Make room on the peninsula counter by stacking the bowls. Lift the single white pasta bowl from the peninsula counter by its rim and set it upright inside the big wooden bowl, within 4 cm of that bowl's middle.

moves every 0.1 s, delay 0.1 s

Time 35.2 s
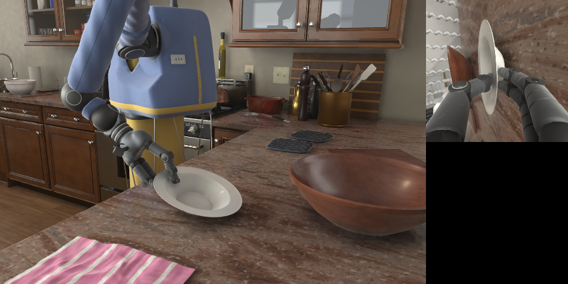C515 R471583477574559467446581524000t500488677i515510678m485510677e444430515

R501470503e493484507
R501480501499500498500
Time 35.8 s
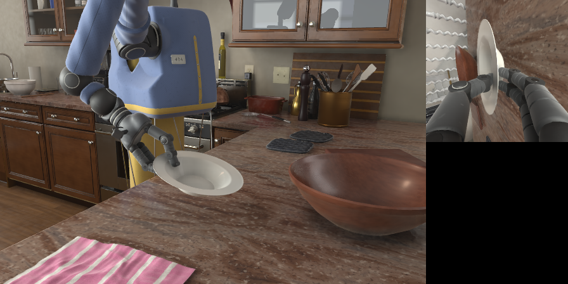C515 R471575477574558467447581523000t500488677i515510678m485510677e444423519

hold
R500496503499500497500
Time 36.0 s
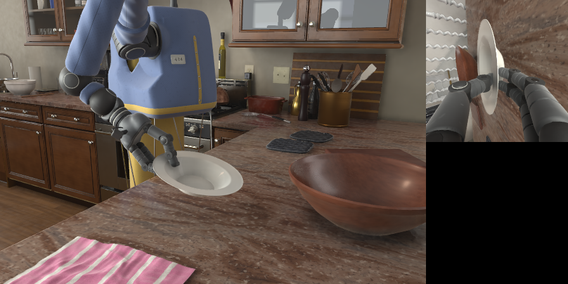C515 R471574477574558467447581523000t500488677i515510678m485510677e444423519

R500497502
R501494501
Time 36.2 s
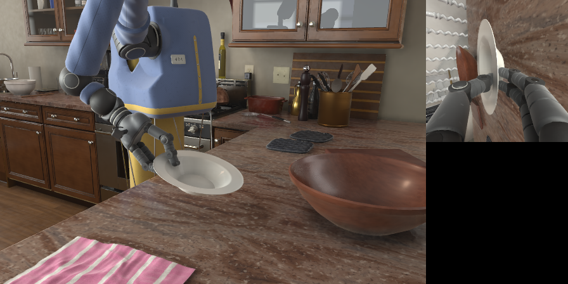C515 R471574477575557467447582523000t500488677i515510678m485510677e443424518

R505489500499499498500
R510482500499498498500
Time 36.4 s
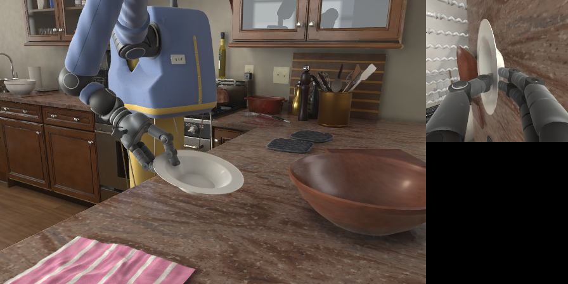C515 R472573477575557467447582523000t500488677i515510678m485510677e444422519

R516476500499498498500
R524470498499497497500
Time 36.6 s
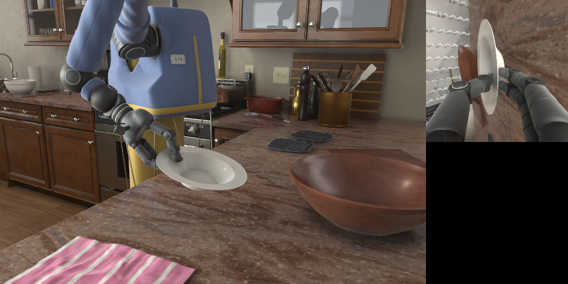C515 R475569476576557468447582522000t500488677i515510678m485510677e447419522

R533468497499496497500t500529483m500480491
R540469495498496497500e522483518
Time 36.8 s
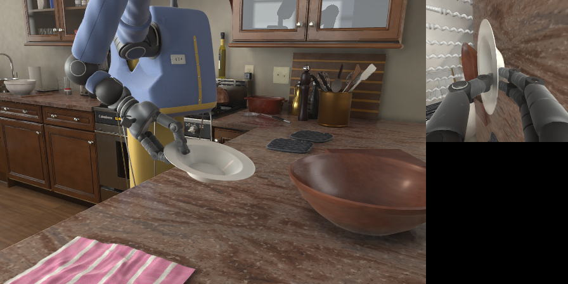C515 R482562475577556471447583520000t500489677i515510678m485510677e451414526

R545472494498496498500e525487518
R548475493499496497500e523491515
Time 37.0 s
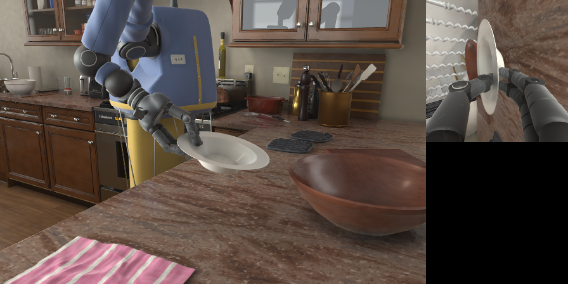C515 R492557474578556472447583518000t500489677i515510678m485510677e458411532

R550477493499496497500e521494514
R550481493499496497500e521498512
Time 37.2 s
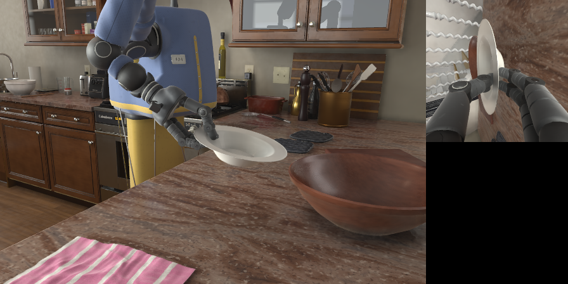C515 R503553472579556475447583517000t500489677i515510678m485510677e463409536

R551482494499496497500e521501510
R551485494499496498500
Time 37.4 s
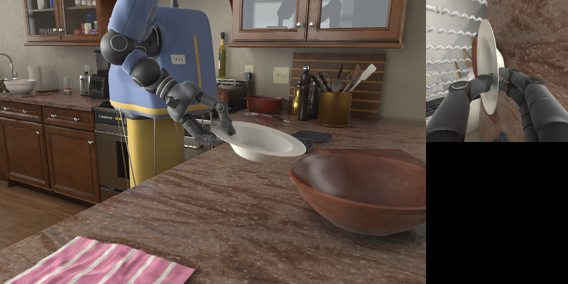C515 R514550471580555477447583515000t500489677i515510678m485510677e469408540

R552487494499496498500e532511510
R552490493499496498500e546521513
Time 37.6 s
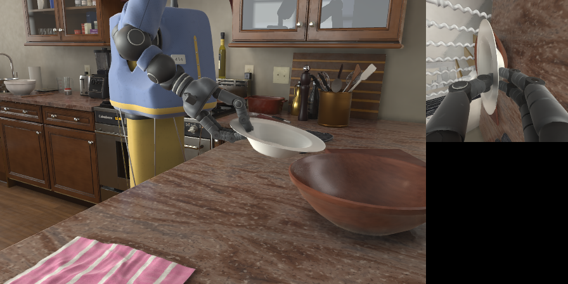C515 R525547469581555480446583513000t500489677i515510678m485510677e476409543

R553492493499496498500e551528515
R553494493499496498500e551533515
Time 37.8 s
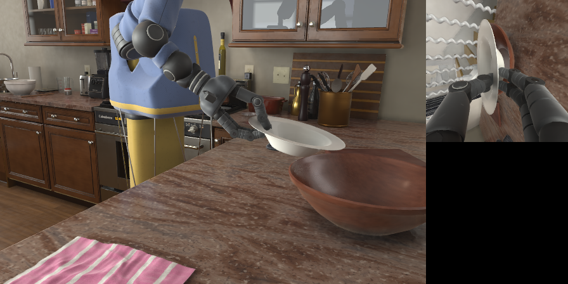C515 R537546467581556483446583512000t500489677i515510678m485510677e488414548

R552496493499495498500
R552499493499496498500
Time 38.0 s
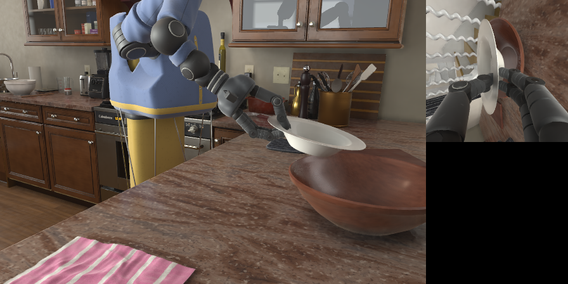C515 R548546466582556486445583510000t500489677i515510678m485510677e497419552

R550502492499496498500e525530502
R549507492499496498500e530538503
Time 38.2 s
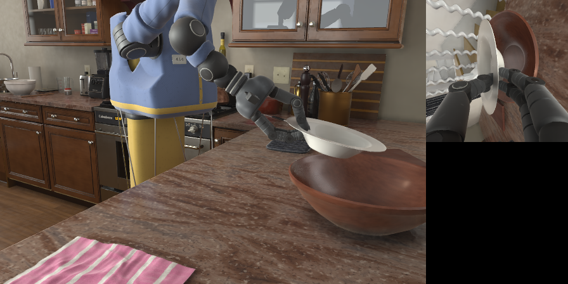C515 R559547464582556488444583508000t500489677i515510678m485510677e502424553

R549515494499496499500e523539497
R541526494e521543495
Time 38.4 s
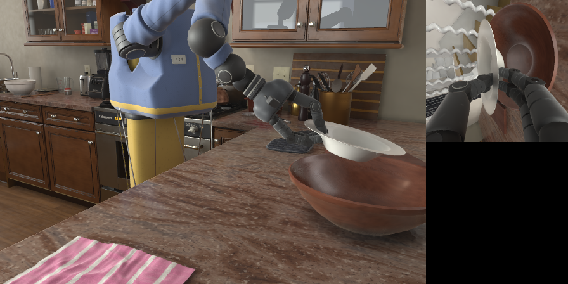C515 R571551463582557491443582506000t500489677i515510678m485510677e508432554

R530533495499500499500e521547495
R517537498499500500500t500529482i500480491m500481492e515543493
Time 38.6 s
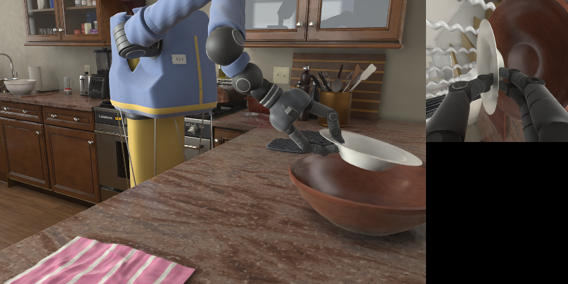C515 R578558461581558492443582506000t500489677i515510678m485510677e514441554

R507535499499500501500e507533491
R500530500500501503500
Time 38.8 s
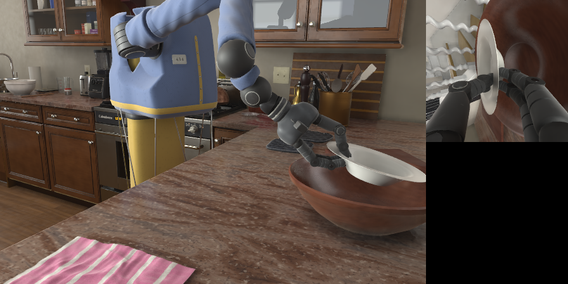C515 R580567461580559492441581505000t500489677i515510678m485510678e516447554

R499524501500501505500e511526501
R499519501500501507500e516529507
